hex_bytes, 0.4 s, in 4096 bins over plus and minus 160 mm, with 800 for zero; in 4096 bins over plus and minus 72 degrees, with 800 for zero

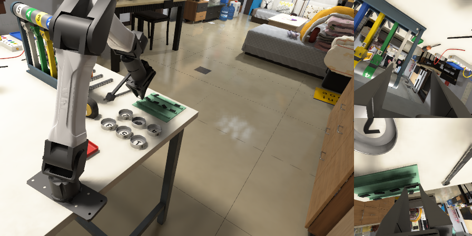R -81 474 809, 29 82 49, -84 -2 54, 23. L -659 336 818, 48 47 74, -87 28 40, 75. Camera 511, 8 56 82, 99 -14 0

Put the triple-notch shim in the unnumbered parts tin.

9A86075BA8307DA81BB57800800800800800800000
